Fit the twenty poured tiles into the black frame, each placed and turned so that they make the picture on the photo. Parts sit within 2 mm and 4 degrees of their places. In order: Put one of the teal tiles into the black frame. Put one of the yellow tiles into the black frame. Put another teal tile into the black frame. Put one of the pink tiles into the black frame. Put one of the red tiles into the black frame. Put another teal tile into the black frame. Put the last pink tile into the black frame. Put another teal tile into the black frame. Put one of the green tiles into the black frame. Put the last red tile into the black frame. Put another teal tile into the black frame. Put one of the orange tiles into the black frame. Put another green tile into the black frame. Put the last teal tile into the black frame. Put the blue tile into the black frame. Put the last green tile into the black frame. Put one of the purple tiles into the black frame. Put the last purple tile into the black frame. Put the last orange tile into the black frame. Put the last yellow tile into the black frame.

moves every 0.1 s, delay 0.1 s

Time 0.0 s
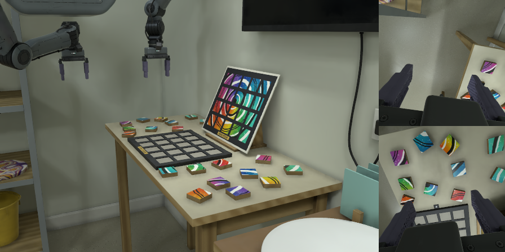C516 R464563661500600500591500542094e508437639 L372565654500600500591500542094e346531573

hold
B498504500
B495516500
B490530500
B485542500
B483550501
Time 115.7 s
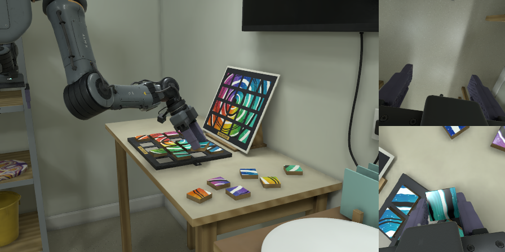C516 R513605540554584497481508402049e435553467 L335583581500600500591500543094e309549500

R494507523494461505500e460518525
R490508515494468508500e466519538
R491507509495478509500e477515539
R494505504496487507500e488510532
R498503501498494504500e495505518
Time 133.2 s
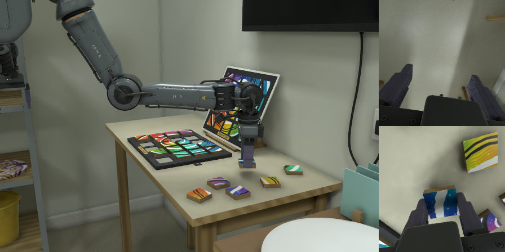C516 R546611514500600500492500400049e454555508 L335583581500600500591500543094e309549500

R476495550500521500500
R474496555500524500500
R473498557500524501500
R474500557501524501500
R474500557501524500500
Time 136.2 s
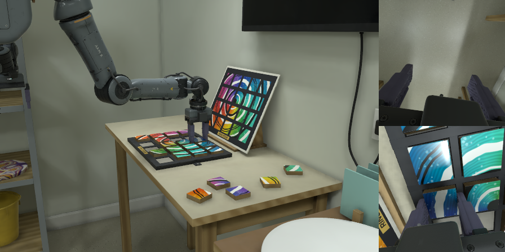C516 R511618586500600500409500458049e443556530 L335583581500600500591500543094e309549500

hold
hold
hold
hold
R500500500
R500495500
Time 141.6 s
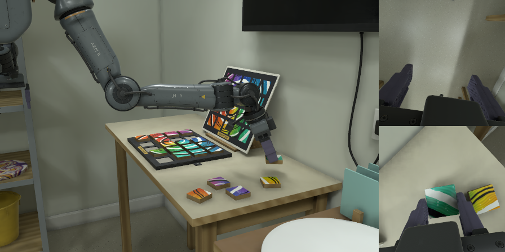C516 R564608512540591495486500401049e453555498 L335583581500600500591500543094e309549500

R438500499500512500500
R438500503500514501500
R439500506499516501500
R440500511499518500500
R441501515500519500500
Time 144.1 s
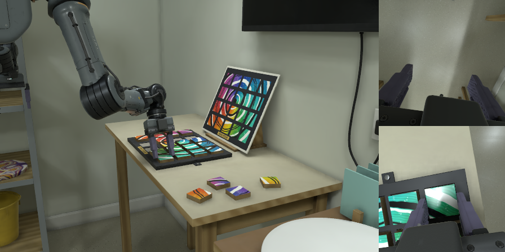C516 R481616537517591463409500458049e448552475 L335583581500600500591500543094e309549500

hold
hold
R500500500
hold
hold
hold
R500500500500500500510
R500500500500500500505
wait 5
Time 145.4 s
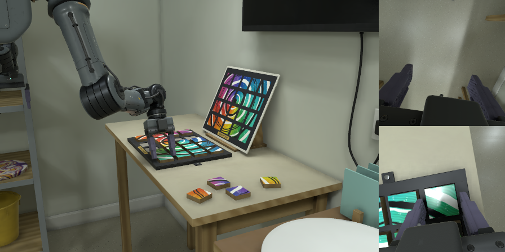C516 R481616537517591463409500458054e448552475 L335583581500600500591500543094e309549500

hold
R500497500
R500488500
R502482498
R508485492502499501500
R515490484504499502508
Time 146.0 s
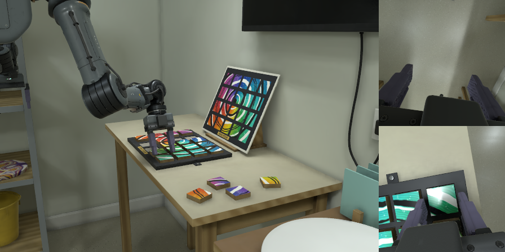C516 R481612536517591463409500458054e450551473 L335583581500600500591500543094e309549500

R521494475505498503500
R529496468507498504500
R534497463509498504500
R537499460509497504500
R538500459509497504500
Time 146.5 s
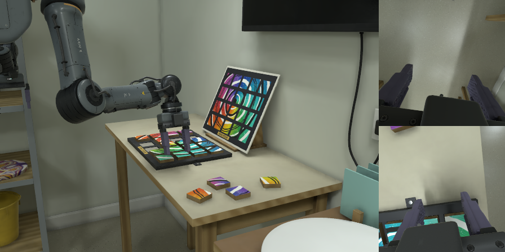C516 R495608522512596476411500455062e433554469 L335583581500600500591500543094e309549500

R538502459509497504500
R537504458508497504500
R535505460508498504500
R531504466507498504500
R525504474505498503500
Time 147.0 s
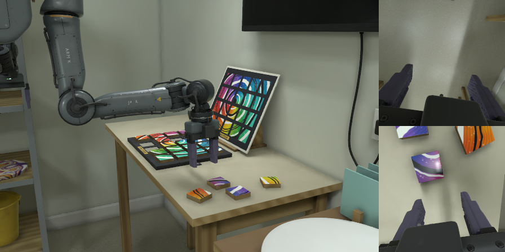C516 R517610497503600495413500450062e430562494 L335583581500600500591500543094e309549500

R518503483504499502500
R510502491
R504500497
hold
hold
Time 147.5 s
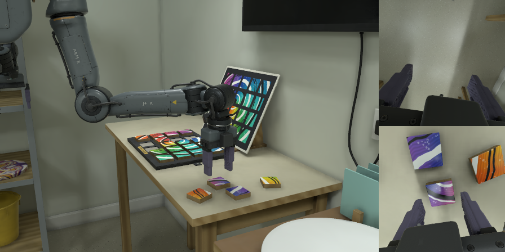C516 R524611491500600500414500449062e436561497 L335583581500600500591500543094e309549500

hold
hold
R501511501500499500500
R501521501
R500521502
R500516501500500500482
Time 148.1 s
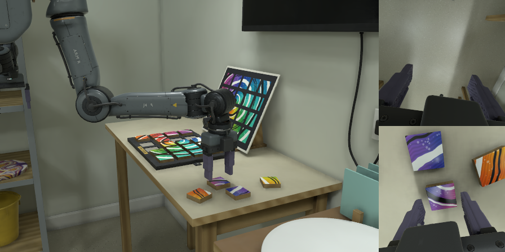C516 R524615491500600500415500448062e436561500 L335583581500600500591500543094e309549500

R500510500
R500504499
hold
R500500500
hold
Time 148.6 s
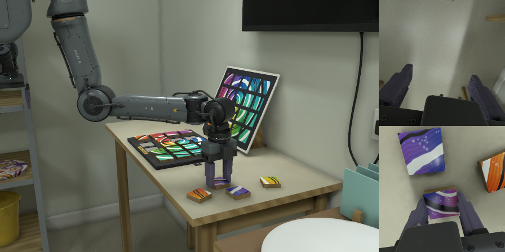C516 R524620491500600500415500448049e437561502 L335583581500600500591500543094e309549500

R500500501500500500494
hold
R500500500
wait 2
R500490500
R500480501
R498479508
R494483518
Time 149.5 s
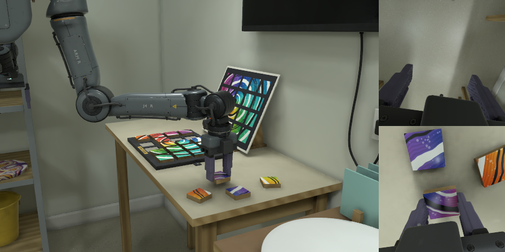C516 R524615492500600500415500448049e436561500 L335583581500600500591500543094e309549500

R490488531500501500500
R487493541501502500500
R484496550
R482497555500502500500
R482498556500502500500
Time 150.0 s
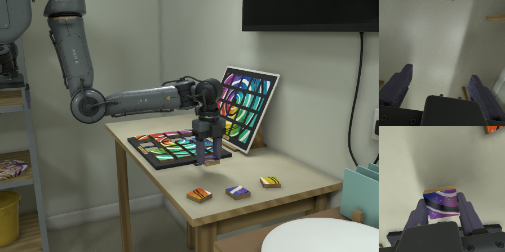C516 R517609513500600500413500450049e431562498 L335583581500600500591500543094e309549500

R482498557
R482498558501502501500
R483499557
R483500556500502500500
R482500556
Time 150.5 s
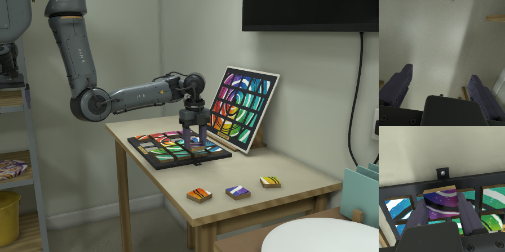C516 R506609545500600500412500453049e432562499 L335583581500600500591500543094e309549500

R482501556501501500500
R482501557501502500500
R482502558
R483502556501502500500
R485502549
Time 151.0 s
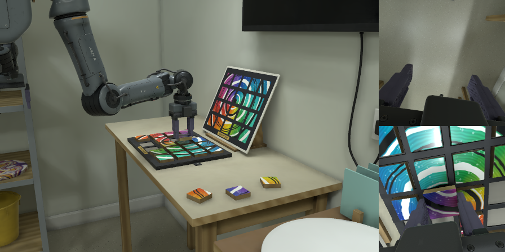C516 R495610577500600499410500456049e438561511 L335583581500600500591500543094e309549500

R487502540500501500500
R490502528
R494501517
R497500508
hold
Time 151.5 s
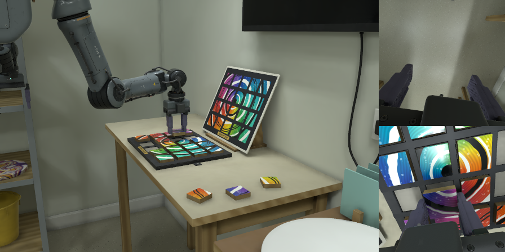C516 R489611593500600500410500457049e439558525 L335583581500600500591500543094e309549500

hold
hold
R500507500
R500513500
R500513500
R500512500
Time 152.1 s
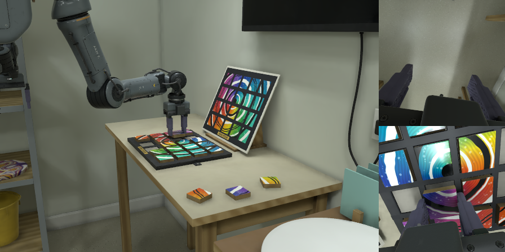C516 R490614594500600500410500457049e437558526 L335583581500600500591500543094e309549500

R500509500
R500506500
R500503500
R500501500
hold
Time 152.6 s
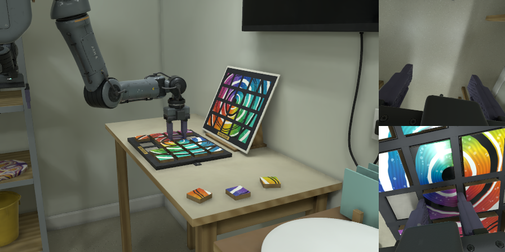C516 R490618594500600500410500457049e435558528 L335583581500600500591500543094e309549500

hold
R500501500500501500510
R500501500500501500505
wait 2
R500495500
R500485500
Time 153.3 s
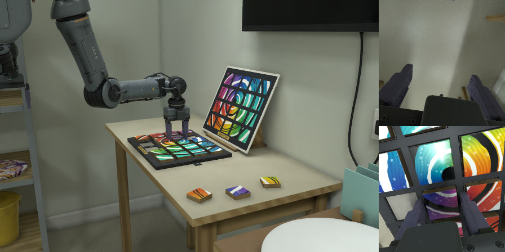C516 R490618594500600500409500458057e435558528 L335583581500600500591500543094e309549500

R503481495
R506486486
R509492474500499500508
R513495462
R517496452
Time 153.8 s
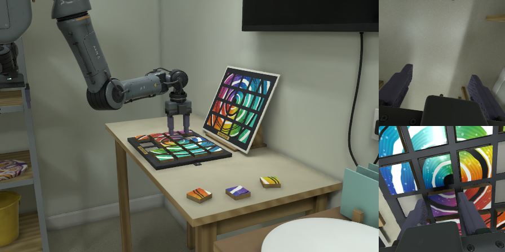C516 R493610585500600500410500457054e438560518 L335583581500600500591500543094e309549500

R520497445
R522498442
R522499442500499500500
R522499442
R522499442
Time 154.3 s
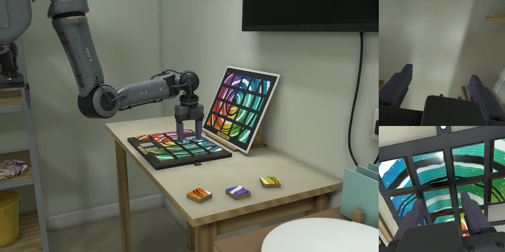C516 R504609558500600501410500457062e436561505 L335583581500600500591500543094e309549500

R522499441
R522500442499499500500
R522501442
R521501442
R521501442
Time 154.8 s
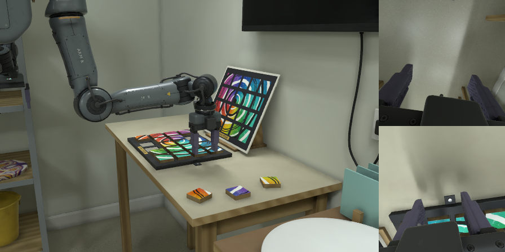C516 R516609525500600500410500456062e434562499 L335583581500600500591500543094e309549500

R522502441
R522502442
R522502442499499500500
R521502446
R519501453
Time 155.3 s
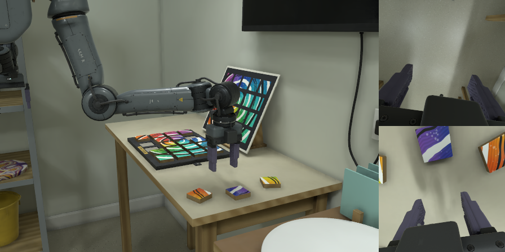C516 R530610489499600500411500455062e444559497 L335583581500600500591500543094e309549500

R514501464
R509501477500500499500
R505501488
hold
hold
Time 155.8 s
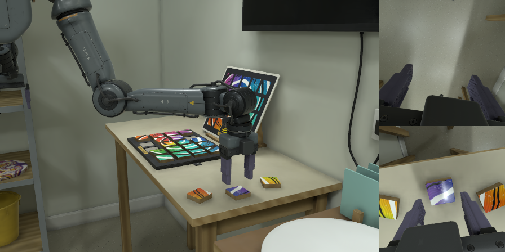C516 R536611475500600501411500455062e450557496 L335583581500600500591500543094e309549500

R500500500
hold
R500505500
R501515502
R501521502
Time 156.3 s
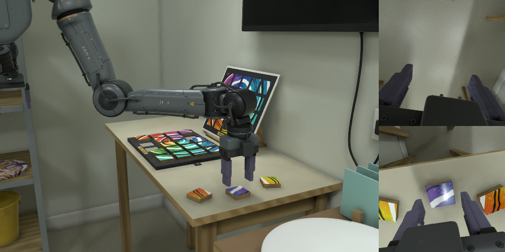C516 R536614475500600500411500455062e450556497 L335583581500600500591500543094e309549500

R500519501
R500513500500500500482
R500507500
hold
hold
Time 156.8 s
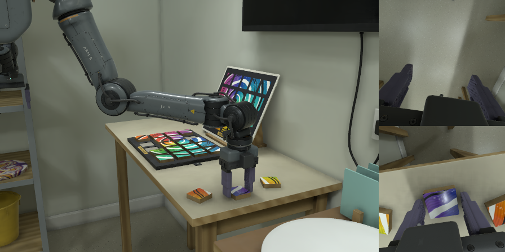C516 R536620475500600500411500455054e451556499 L335583581500600500591500543094e309549500

R500500500
hold
R500500500500500500494
hold
R500500500
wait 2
R500490500
R500480502500499500500
R499479509499496500500
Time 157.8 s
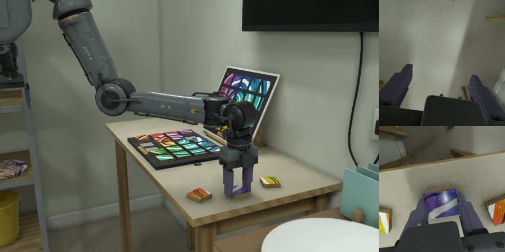C516 R536618475500600500411500455049e451556499 L335583581500600500591500543094e309549500

R495483519500493500500
R491489534500489500500
R489493546500484501500
R487496554500481501500
R486497559501479500500
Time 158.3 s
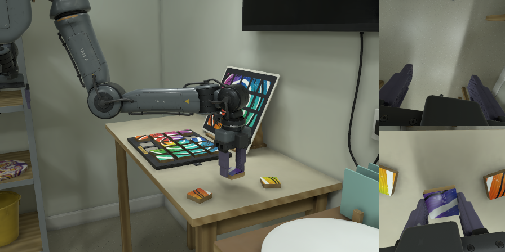C516 R532610490500600499420500439049e444559498 L335583581500600500591500543094e309549500

R485498561501479500500
R485498562500479500500
R486499561500478500500
R486499561501478501500
R485499562501479501500
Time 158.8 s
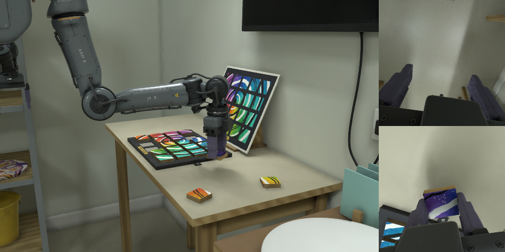C516 R524609523501600499452499412049e437561503 L335583581500600500591500543094e309549500

R485500562501479500500
R485501561501478500500
R486501561500478500500
R486501561500479500500
R486501562501479500500
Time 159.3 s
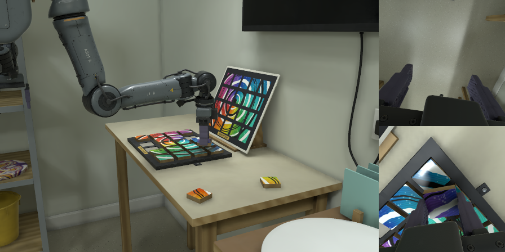C516 R514609561500600499496499400049e439560515 L335583581500600500591500543094e309549500

R485502562501478500500
R486502560501479500500
R488502553501482500500
R489502544501485500500
R492501531500489500500
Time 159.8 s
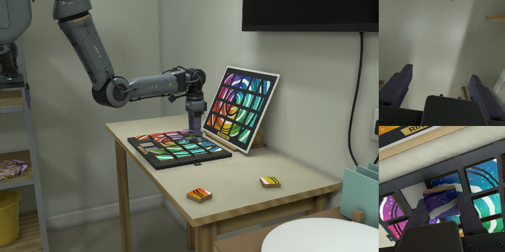C516 R507610591500600500531500405049e442556528 L335583581500600500591500543094e309549500

R495501518500493500500
R499500508
hold
R500500500
hold
